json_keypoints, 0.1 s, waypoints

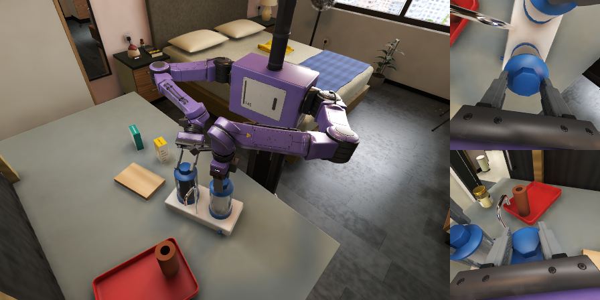R 568 -56 221, 80 37 -47, 42 -91 0, 45. L 539 84 217, 0 0 -100, -96 -26 0, 56. Base. Camera 949 352 834, -61 -39 -69, -57 82 4
{"right": {"points": [471.6, -100.5, 276.5, 554.4, -26.6, 220.5, 581.5, -85.4, 220.6]}, "left": {"points": [539.1, 84.1, 336.9, 502.6, 73.5, 216.8, 576.0, 93.6, 216.9]}, "base": [0.0, 0.0, 0.000]}

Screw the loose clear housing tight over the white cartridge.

{"right": {"points": [470.8, -100.2, 275.9, 554.1, -28.0, 219.5, 579.8, -83.0, 219.7]}, "left": {"points": [537.7, 83.0, 337.1, 510.8, 56.3, 217.1, 565.4, 109.3, 217.1]}, "base": [0.6, 0.0, 0.000]}
